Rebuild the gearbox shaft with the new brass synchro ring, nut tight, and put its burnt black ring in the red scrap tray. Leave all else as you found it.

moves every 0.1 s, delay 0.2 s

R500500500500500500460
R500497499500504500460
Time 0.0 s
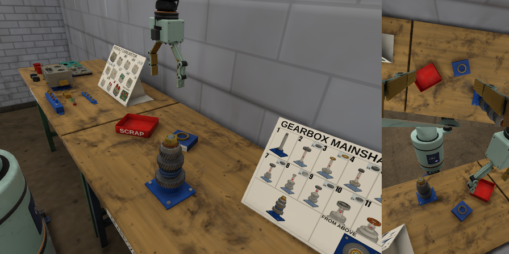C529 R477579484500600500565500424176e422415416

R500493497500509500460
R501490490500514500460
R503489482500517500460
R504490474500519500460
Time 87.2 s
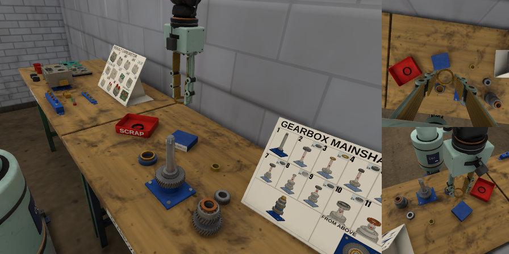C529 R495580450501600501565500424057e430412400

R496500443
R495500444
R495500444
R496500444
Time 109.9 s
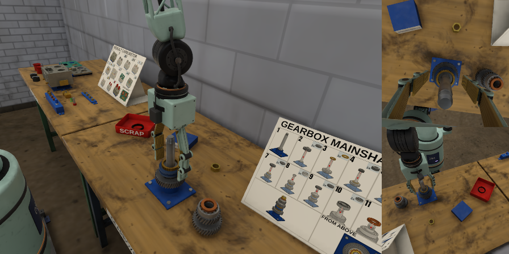C529 R489616394500600500565500424112e454419381

R499451500
R500449500
R502452499
R504458495
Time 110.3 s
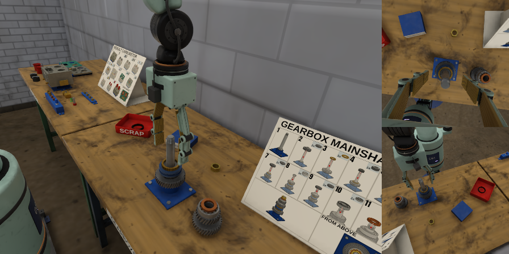C529 R489599394501600500565500424112e438409375

R513470486
R522481476
R531492467
R534498462
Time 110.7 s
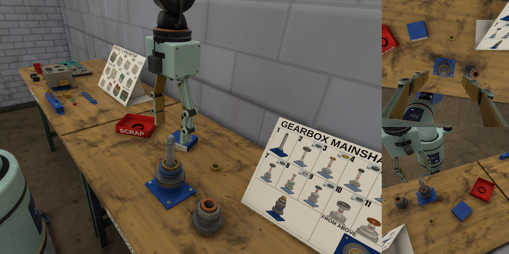C529 R491581392501600500565500424112e424402368

R536503460
R536507460
R533517463
R529528467
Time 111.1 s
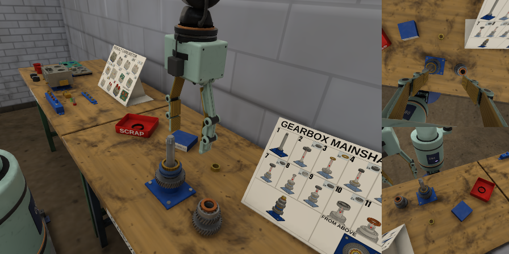C529 R504579377499600502565502424112e430403361

R523539475
R516546482
R510550489
R505548494
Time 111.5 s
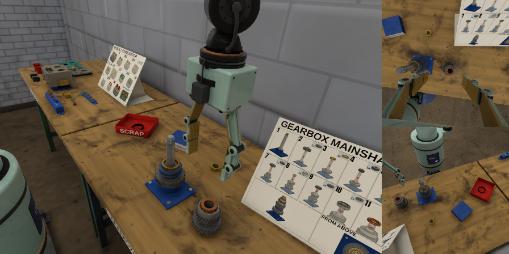C529 R515589363498600502565503424112e446410356

R501539498
R500527499
R500514500499500498500
hold
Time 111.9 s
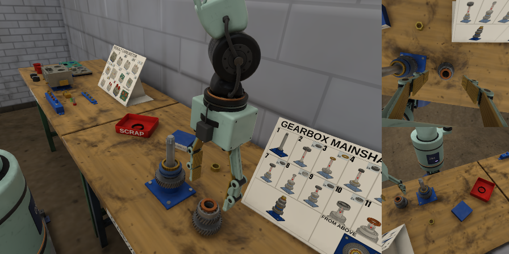C529 R518608360498600501565502424112e462420356

hold
hold
R500509499
R500519499
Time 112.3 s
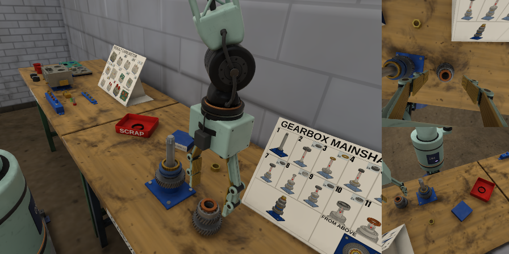C529 R518612360500600500565500424112e464422356

R501532500
R501538500
R501539500
R500533500
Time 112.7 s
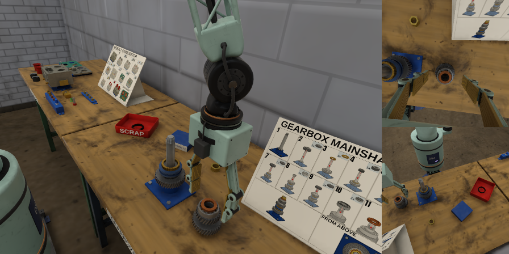C529 R518619360500600500565500424112e470427356

R499523500
R500515500
R500507500
hold
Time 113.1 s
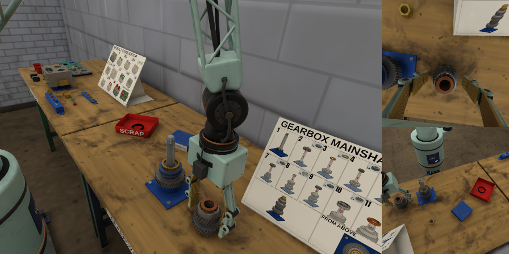C529 R518633360499600500565500424112e482436357

hold
hold
R500500500500500500460
R500500500500500500460
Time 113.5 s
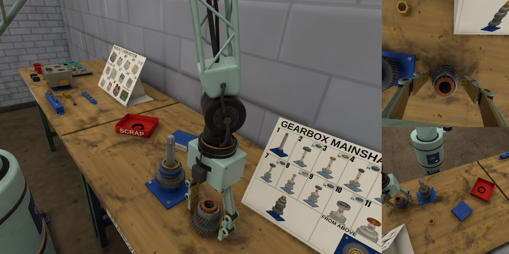C529 R518635360500600500565500424112e483438357

R500500500500500500460
hold
R500500500500500500460
R500500500500500500460
R500500500500500500490
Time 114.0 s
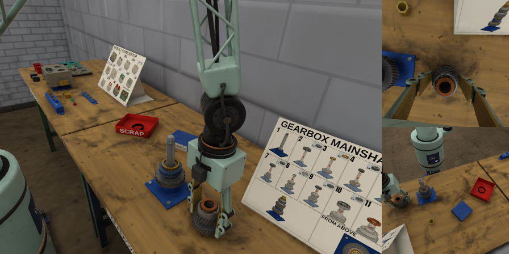C529 R518635360500600500565500424085e483438357

R500500500500500500490
R500497500500500500490
R500490500
R500480500
R500468500
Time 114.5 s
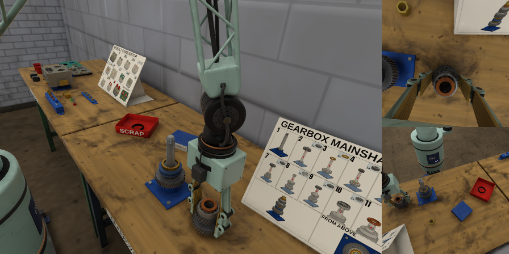C529 R518635360500600500565500424085e483438357

R501454500
R500447500
R500444500
R501445500
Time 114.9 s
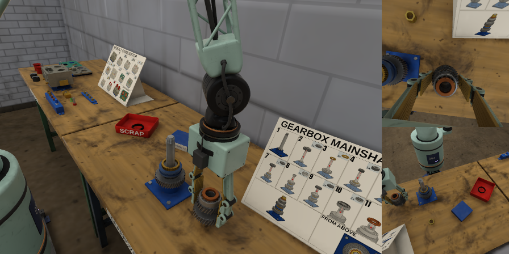C529 R518622360500600500565500424085e474430357

R500444501
R497444503
R494446508
R490449513
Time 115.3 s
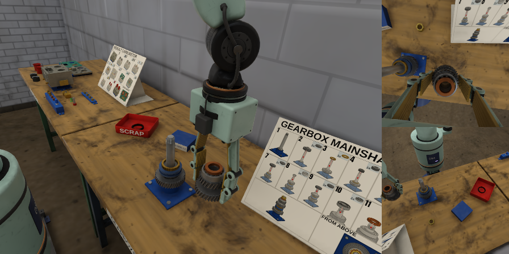C529 R518599360500600500565500424085e457417356

R484456519
R478464524
R473475530
R469484535
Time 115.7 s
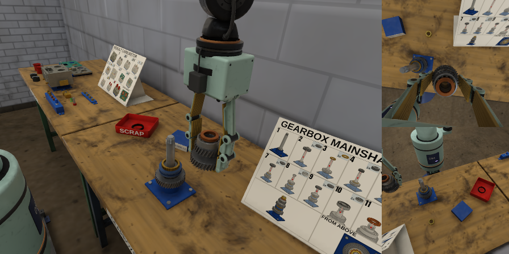C529 R513581366500600499565499424085e438407357

R467491538
R466495538
R468496535
R473497530
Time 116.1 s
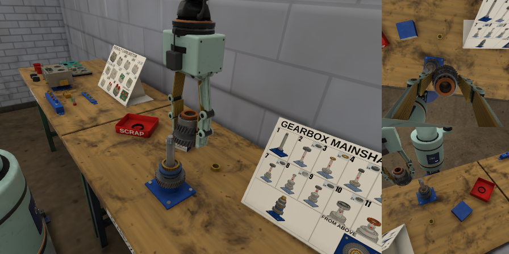C529 R500576381501600498565498424085e426402363

R479499523
R487504516
R493504508
R497500503
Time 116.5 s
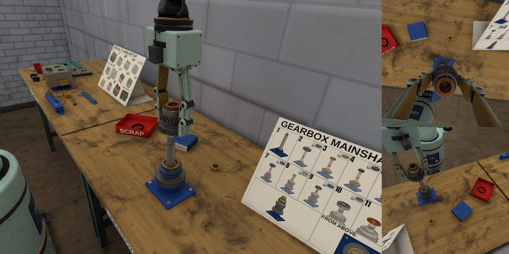C529 R490577393501600499565498424085e420400368

hold
hold
hold
R500503500
